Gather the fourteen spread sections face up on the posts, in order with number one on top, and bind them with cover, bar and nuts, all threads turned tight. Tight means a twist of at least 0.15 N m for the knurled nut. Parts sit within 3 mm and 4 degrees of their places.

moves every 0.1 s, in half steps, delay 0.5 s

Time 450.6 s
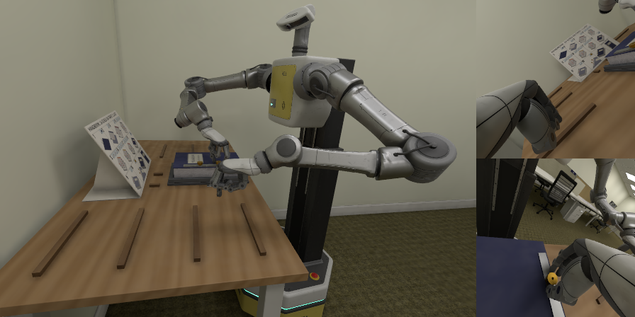C518 R480581492500600500585500448028t515528634i525572635m506572635r489546562e440509582 L488577407462593502592538495000t522453587i519448634m506453580r489457572e618537393

R503498500502390501500
R503498502502388501500
R503498502500388503500
R503498502500388503500
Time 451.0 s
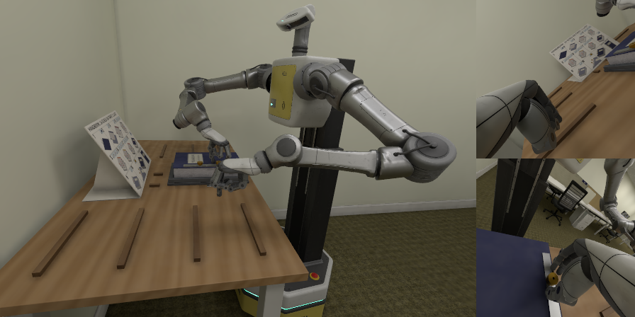C518 R480581492500600500595500470033t514526634i526575635m506575636r489543570e440510579 L489576407462593502592538495000t522453587i519448634m506453580r489457572e618537393

R502498504502390501500
R500496503502390501500
R500496503500388503500
R500498503500388503500
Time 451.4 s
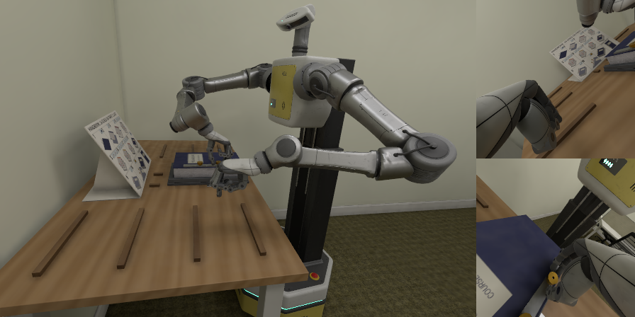C518 R480581492501600499587500550033t515526634i526575635m506575636r489544571e442509557 L488577407462593502592538495000t522453587i519448634m506453580r489457572e618537393

R500498503500390503500
R500498503500388503500
R500498503500390503500
R500498503500390503500
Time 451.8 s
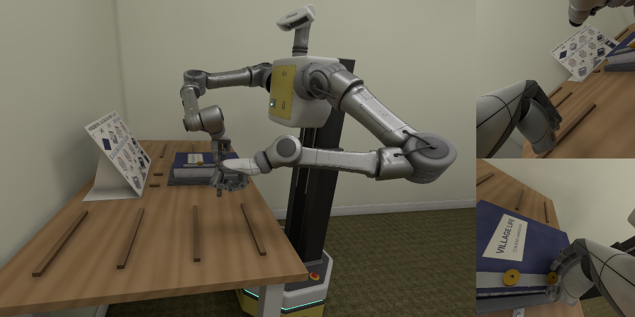C518 R480581492501600499522501598033t515526634i526575635m506575636r489544571e447502540 L488577407462593502592538495000t522453587i519448634m506453580r489457572e618537393

R500496503500390503500
R500496503500390500500
R500498503500390500500
R500498503499390502500
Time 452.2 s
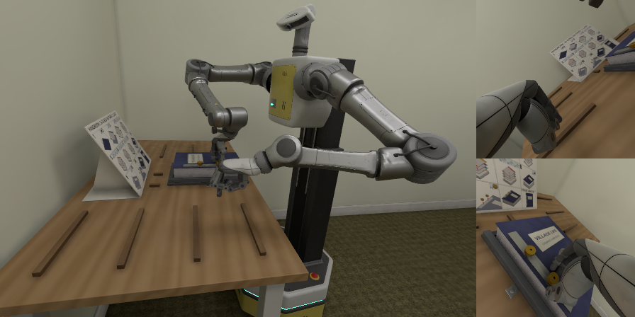C518 R480581492501600499442501581033t515526634i526575635m506575636r489544571e451492530 L489577407462593502592538495000t522453587i519448634m506453580r489457572e618537393

R502496501499398502500
R502496504500438500500
R502496504500478500500
R502498501
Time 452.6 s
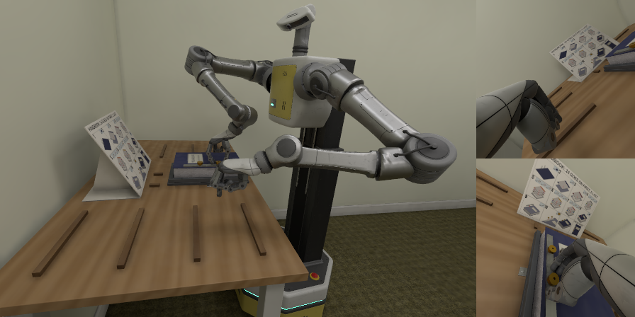C518 R480581492501600500401501512033t515526634i526575635m506575636r489544571e452479528 L489577407462593502592538495000t522453587i519448634m506453580r489457572e618537393

hold
hold
hold
Rt500503501i500498501m500496500
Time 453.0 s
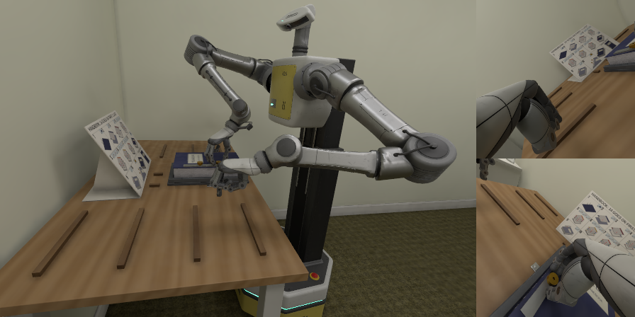C518 R480581493500600501411500454033t515526634i526575635m506575636r489544571e451468532 L488576407462593502592538495000t522453587i519448634m506453580r489457572e618537393

Rt501506501i500495501m500495500
Rt501505500i500491500m500494500
Rt501506500i500494500m500494500
Rt500502499i500499499m500499499
Rt501511497i499497499m500497498r500500499
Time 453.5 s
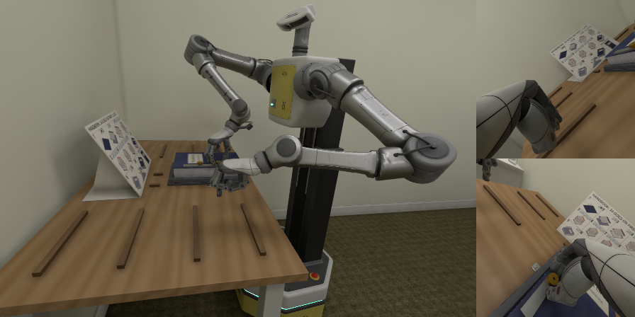C518 R480581492500600500412500453033t515527634i526575635m506575636r489544571e451468533 L488577407462593502592538495000t522453587i519448634m506453580r489457572e618537393

Rt502521493i499492497m500493496r500500497
Rt503529489i498488496m500489495
R499498502498526499500t504535485i498485494m499486494r500500497e506512489
R499498502498570499500t504535484i498484494r500500497
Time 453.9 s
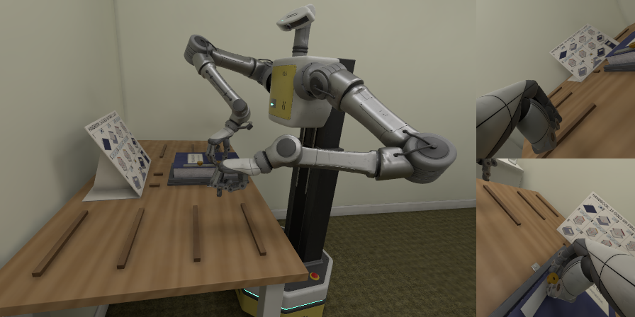C518 R480581492500600500411500453021t515531635i526567636m506568636r489544571e451468533 L489577407462593502592538495000t522453587i519448634m506453580r489457572e618537393

R500498500500600500500t504535485r500500497
R500498500502610501500t504533486i497485495m500489495r500500497
R502498501502610501500t503531487i497487495m500490495r500501497
R502498501500612500500t503528489i497488496m500492497r500501497
R502498501500612500500t502525491i498489496m500493497
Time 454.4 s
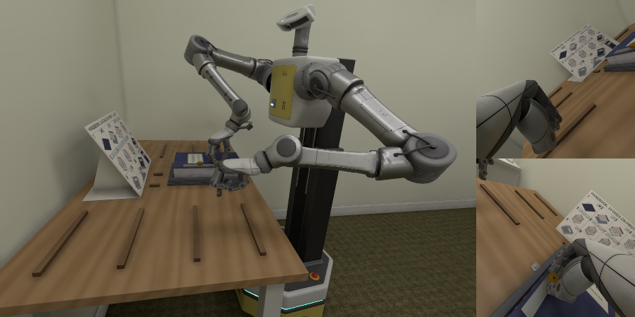C518 R480581493500600500410500456016t516534634i525566635m507566634r489544568e452469532 L489576407462593502592538495000t522453587i519448634m506453580r489457572e618537393

R502498501500612500500t502523491r500501498
R503500502500610500500t501522492i499489496m500493497
R503500502500610500500t501521493i499489496m500494497r500501499
R503498502500610500500t501521493i498489496m500493497r500501499
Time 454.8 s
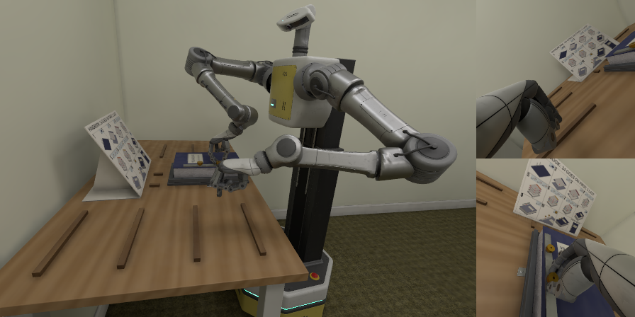C518 R480581493500600500407500536015t516534634i526566635m506565634r489544564e452482527 L489577407462593502592538495000t522453587i519448634m506453580r489457572e618537393

R503498502498612499500t501521492
R503498502498610499500t501522492
R503500502498610499500t501523492i498488496m500492497
R503500502498610499500t502526490i498487495m500492496
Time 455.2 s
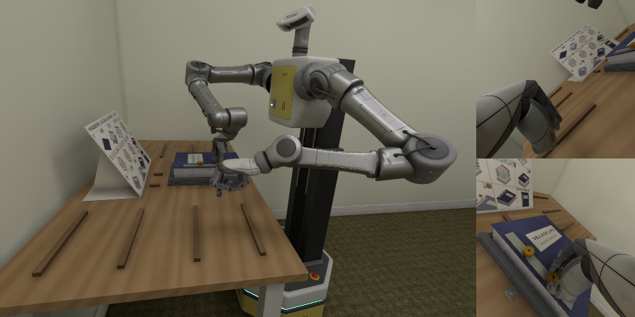C518 R481581492500600500465500594016t516535634i526567635m506566634r489545561e451495531 L488577407462593502592538495000t522453587i519448634m506453580r489457572e618537393

R503498502498610499500t502526490m500492496
R503498502498610499500t502526490
R503498502498610499500t502527490
R503498502498610499500t502527490e490508604
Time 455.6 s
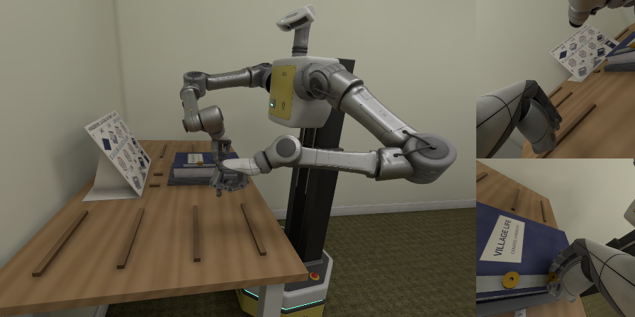C518 R481581492499600500546500589015t516535634i526567635m506565634r489546560e446505542 L488577407462593502592538495000t522453587i519448634m506453580r489457572e618537393

R503498502497610500500t502527490
R504498501496586499500t501514496i499494498m500496499
R504498501495540496500t500500499i500500501m500500501
R504498501497510498500t500500499i500501500m500501500
